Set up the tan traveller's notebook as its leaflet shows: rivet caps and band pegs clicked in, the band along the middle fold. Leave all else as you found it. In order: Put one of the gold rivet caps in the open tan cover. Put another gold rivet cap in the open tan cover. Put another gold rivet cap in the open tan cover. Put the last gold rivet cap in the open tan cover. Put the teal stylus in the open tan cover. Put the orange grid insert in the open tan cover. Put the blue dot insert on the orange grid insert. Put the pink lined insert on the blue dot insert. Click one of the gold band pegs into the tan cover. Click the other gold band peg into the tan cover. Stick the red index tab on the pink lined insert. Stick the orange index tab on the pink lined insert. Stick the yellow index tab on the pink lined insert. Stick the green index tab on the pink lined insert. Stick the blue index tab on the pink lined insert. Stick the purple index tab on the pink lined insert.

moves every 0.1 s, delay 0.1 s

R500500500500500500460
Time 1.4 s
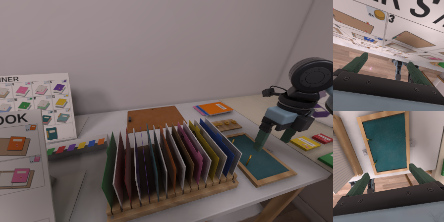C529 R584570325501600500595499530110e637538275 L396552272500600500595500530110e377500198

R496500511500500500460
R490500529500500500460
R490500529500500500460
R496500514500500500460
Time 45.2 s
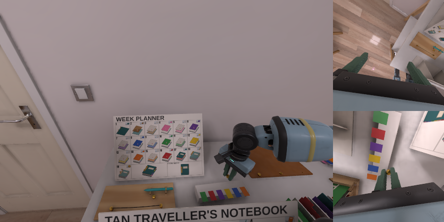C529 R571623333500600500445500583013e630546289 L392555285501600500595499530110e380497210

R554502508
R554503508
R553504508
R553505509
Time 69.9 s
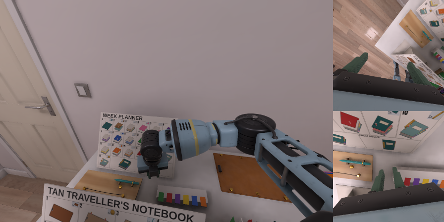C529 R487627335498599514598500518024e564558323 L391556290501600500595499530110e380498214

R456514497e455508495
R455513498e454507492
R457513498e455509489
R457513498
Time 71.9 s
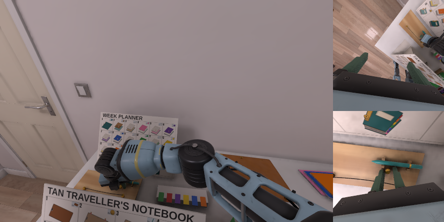C529 R448646334498599514598500518024e522572310 L391556290501600501595499530110e380498214

hold
R500501500
R500499500
hold
hold
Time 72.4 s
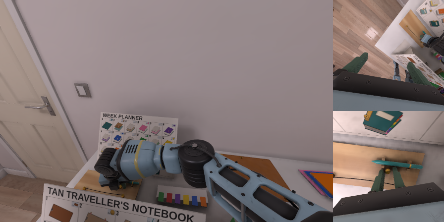C529 R448646334498599514598500518024e522571310 L391556289501600500595499530110e380498214

R500499500
hold
R501498501
hold
hold
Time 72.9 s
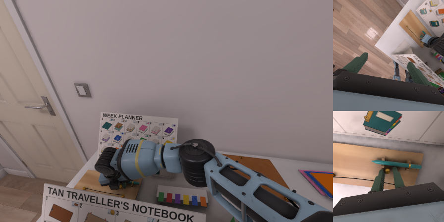C529 R449645334498599514598500518024e522571310 L391556290501600501595499530110e380498214

hold
hold
R500501500
hold
R500501500
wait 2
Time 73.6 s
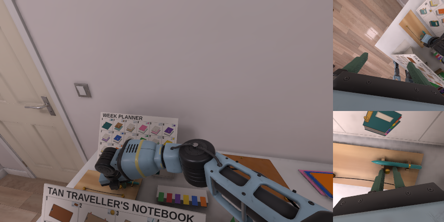C529 R449646334498599514598500518024e522571310 L391556289501600501595499530110e380498214

hold
hold
hold
R500501500
Re500497501
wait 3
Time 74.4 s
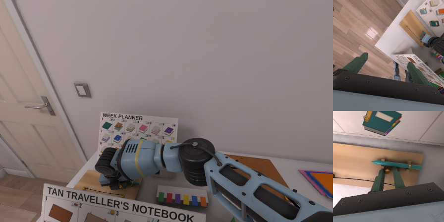C529 R449646334498599514598500518024e522570310 L391556289501600500595499530110e380498214

R500500500500501500476
hold
hold
hold
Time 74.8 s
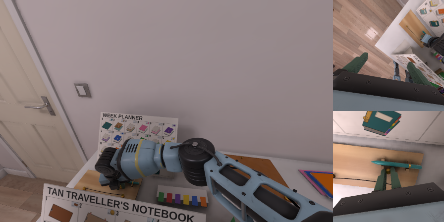C529 R449645334498599514599500517013e522570310 L391556289501600501595499530110e380498214

R503494500
R510483501
R524481503500501500500
R541488505500502500500
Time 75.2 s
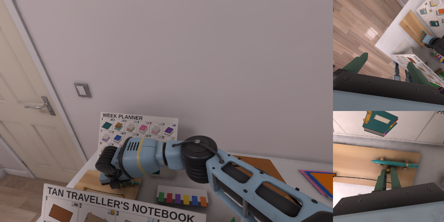C529 R452641334498599514599500517013e529567314 L391556289501600501595499530110e380498214

R552495506499503500500e552491520
R554496506499503500500e553490516
R555496506499503500500e553492512
R555497506499503499500
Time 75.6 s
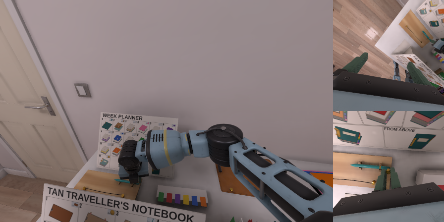C529 R471638337497599514599501514013e546565321 L391556290501600501595499530110e380498214

R554496507500502499500
R554496506500502500500
R554496506500503500500e551492497
R553496506499503499500e548491494
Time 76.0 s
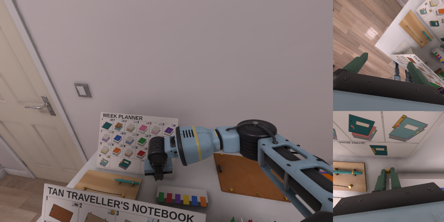C529 R495636339498599514600501510013e570562323 L391556290501600501595499530110e380498214

R554496507499503499500e548492490
R553497509500503500500e547493487
R553499511500503500500e544494484
R552501513e541496482
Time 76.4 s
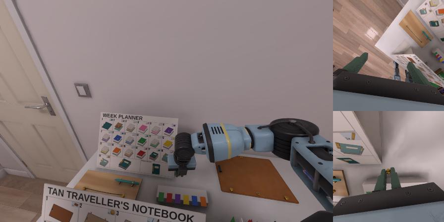C529 R522635343499599514600500505013e596558317 L391556289501600501595499530110e380498214

R551500516500502500500e538496481
R551502516500503500500e534497481
R550501517500503500500
R551500517
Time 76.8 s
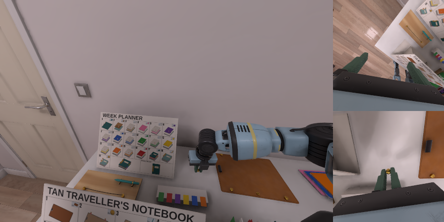C529 R545635350499599514600501501013e612556308 L391556289501600501595499530110e380498214

R551501516500502500500
R551502516501503500500
R551502515501503499500e519496482
R553502515500503499500e517495483
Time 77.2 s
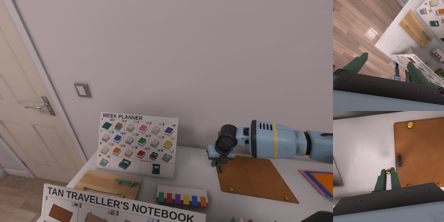C529 R568635357500599514600501498013e622556299 L391556289501600501595499530110e380497214

R552502514500503500500
R552503512500503500500
R553502512500503500500
R552503511500503500500
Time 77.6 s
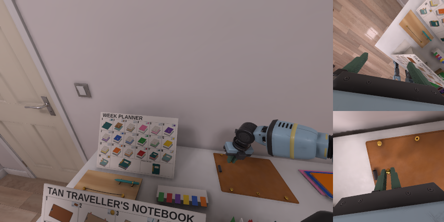C529 R589636362501599514600500494013e627555294 L391556289501600501595499530110e380498214

R552503511501503500500
R553503511501503499500
R553503512500503499500e500499500
R553503512500503500500
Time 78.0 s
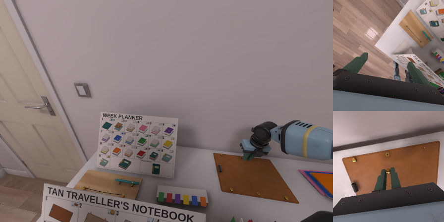C529 R615638367501599514599500489013e630556290 L391556289501600501595499530110e380498214

R550502512501503500500
R545504509501503499500
R533506507
R517509504500501499500
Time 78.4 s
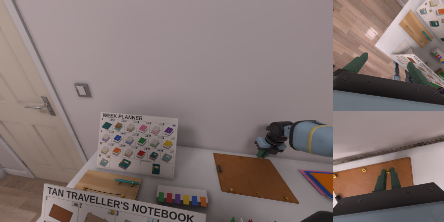C529 R636639372502599514599500484013e628558293 L391556289501600501595499530110e380498214

R505508502
R502504500
hold
hold
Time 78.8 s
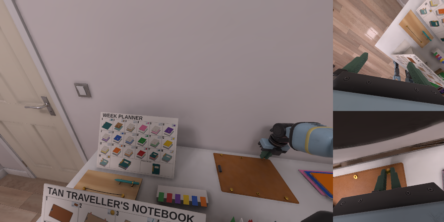C529 R639642372502599514599500484013e627559294 L391556289501600501595499530110e380498214

hold
hold
R500504499500500501500
R500509498
R501510498
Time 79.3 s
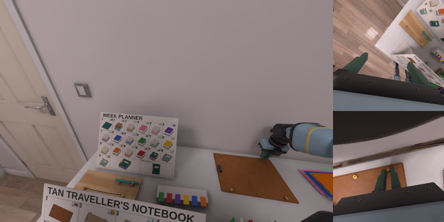C529 R639643372502599514599501484013e627560294 L391556289501600501595499530110e380498214

R500507499
R500505500
R500505500
hold
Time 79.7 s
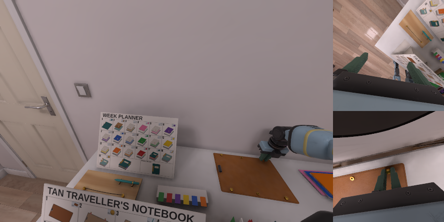C529 R639647372502599514599501484013e626562294 L391556289501600501595499530110e380498214

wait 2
R500504500
R500506500
R500509500
R500510499
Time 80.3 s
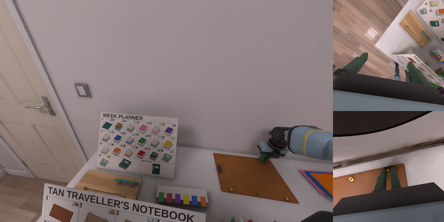C529 R639647372502599514599501484013e626562295 L391556290501600501595499530110e380498214

R501507499
R501502499
R500501499
hold
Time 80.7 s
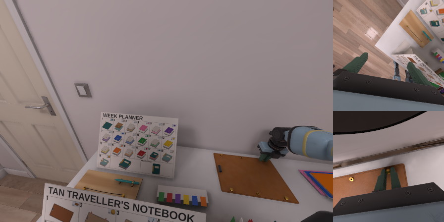C529 R639647372502599514599501484013e626562294 L391556289501600500595499530110e380498214

hold
hold
R500501499499500500511
hold
